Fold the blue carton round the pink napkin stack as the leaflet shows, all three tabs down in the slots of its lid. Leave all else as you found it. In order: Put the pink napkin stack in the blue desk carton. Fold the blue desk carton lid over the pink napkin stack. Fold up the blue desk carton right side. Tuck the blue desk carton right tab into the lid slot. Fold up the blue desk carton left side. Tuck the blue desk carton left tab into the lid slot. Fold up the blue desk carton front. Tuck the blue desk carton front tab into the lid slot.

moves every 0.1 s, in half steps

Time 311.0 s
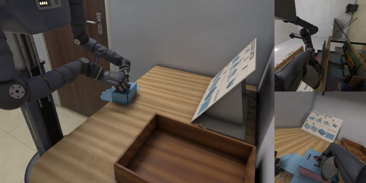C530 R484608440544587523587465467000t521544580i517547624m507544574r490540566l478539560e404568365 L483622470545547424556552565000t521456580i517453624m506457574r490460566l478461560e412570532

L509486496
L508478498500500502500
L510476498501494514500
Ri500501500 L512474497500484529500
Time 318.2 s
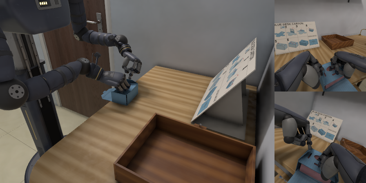C530 R484608439544587523587465467000t521544580i517548625m507544574r490540566l478539560e404568365 L488597453484579441415520549000t521456580i517451625m506457574r490460566l478461560e412565540

L507478515i500502499
L515488530i500501500e506490517
L524500546
L526510552
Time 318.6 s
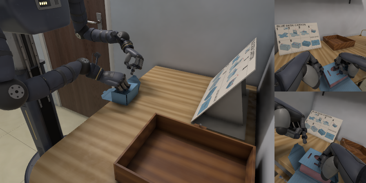C530 R484608439544587523587465467000t521544580i517548625m507544574r490540566l478539560e404568365 L491594458484579441415520549000t521456580i517452624m506457574r490460566l478461560e414563545

Ri499500500 L522512546
L514508526
L504504507
Ri500499500
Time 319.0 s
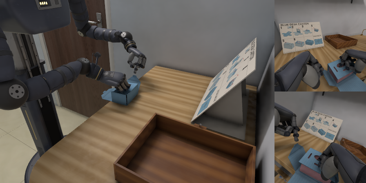C530 R484608439544587523587465467000t521544580i517549625m507544574r490540566l478539560e404568365 L495596466484579441415520549000t521456580i517452625m506457574r490460566l478461560e415560548

hold
hold
L503504505
L506510509
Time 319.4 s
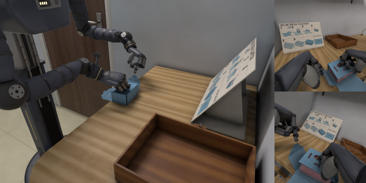C530 R484608439544587523587465467000t521544580i517549625m507544574r490540566l478539560e404568365 L495597466484579441415520549000t521456580i517452625m506457574r490460566l478461560e415560549

L503512505
L500510498
Ri500498499 L499508494
L499508496
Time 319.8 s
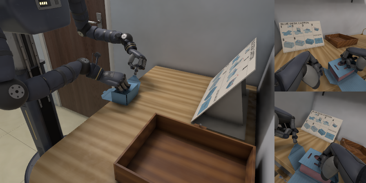C530 R484608439544587523587465467000t521544580i517548625m507544574r490540566l478539560e404568365 L495599466484579441415520549000t521456580i517452625m506457574r490460566l478461560e415561548

L499508496
Ri500498499 L497510497
Ri500497499 L497510497
Ri500496499 L497508495
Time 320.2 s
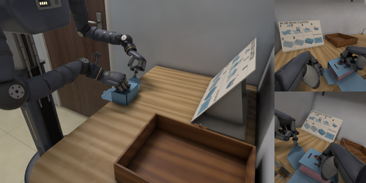C530 R484608439544587523587465467000t521544580i517548624m507544574r490540566l478539560e404568365 L495601466484579441415520549000t521456580i517452625m506457574r490460566l478461560e415561547

L499508494
Ri500498499 L499508496
L500500502
L504492507
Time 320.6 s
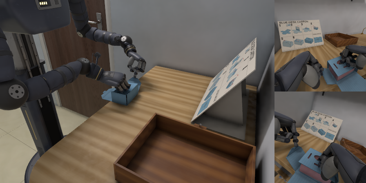C530 R484608439544587523587465467000t521544580i518546624m507544574r490540566l478539560e404568365 L494602465484579441415520549000t521456580i517452625m506457574r490460566l478461560e415561547

Ri500501500 L507490513
Ri500501500 L507492515
L506496509
hold
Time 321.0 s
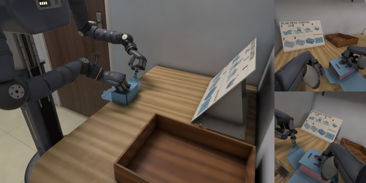C530 R484608439544587523587465467000t521544580i518546624m507544574r490540566l478539560e404568365 L496600468484579441415520549000t521456580i517452624m506457574r490460566l478461560e416560549

hold
hold
L504512507
L507522515
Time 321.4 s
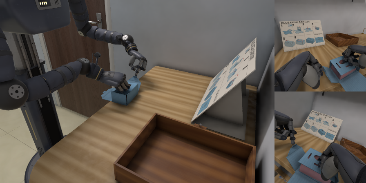C530 R484608439544587523587465467000t521544580i518546624m507544574r490540566l478539560e404568365 L496602469484579441415520549000t521456580i517452624m506457574r490460566l478461560e416560549

Ri499502501 L504528507
L496528493
L489504478
Ri499501500 L485478468
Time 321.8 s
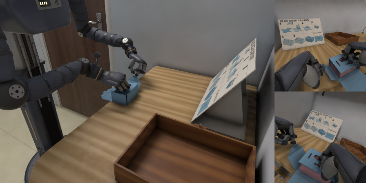C530 R484608439544587523587465467000t521544580i517548624m507544574r490540566l478539560e404568365 L495604466484579441415520549000t521456580i517452624m506457574r490460566l478461560e415561547

L484472465
Ri499501500 L482478463
Ri499503501 L481484459
L481492459
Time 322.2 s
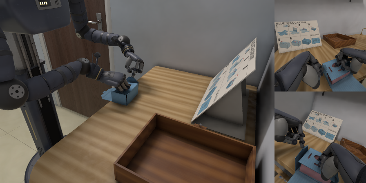C530 R484608439544587523587465467000t521544580i517548625m507544574r490540566l478539560e404568365 L491600458484579441415520549000t521456580i517452624m506457574r490460566l478461560e414563544

L487498468
Ri499501500 L491500479
L493504485
Ri500499500 L495508489
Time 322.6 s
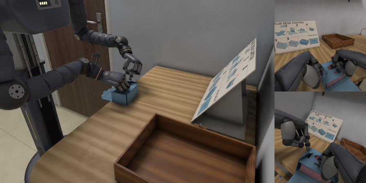C530 R484608440544587523587465467000t521544580i517548625m507544574r490540566l478539560e404568365 L489600453484579441415520549000t521456580i517452624m506457574r490460566l478461560e412565541

Ri499501500 L498508492
L499506494
hold
Ri500499500
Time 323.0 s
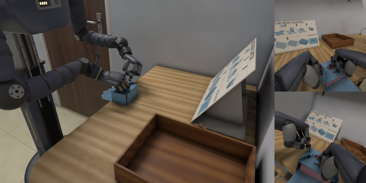C530 R484608439544587523587465467000t521544580i517550625m507544574r490540566l478539560e404568365 L489601452484579441415520549000t521456580i517453624m506457574r490460566l478461560e412566540

Ri500497499
Ri500498499
hold
Ri500498500 L498504498
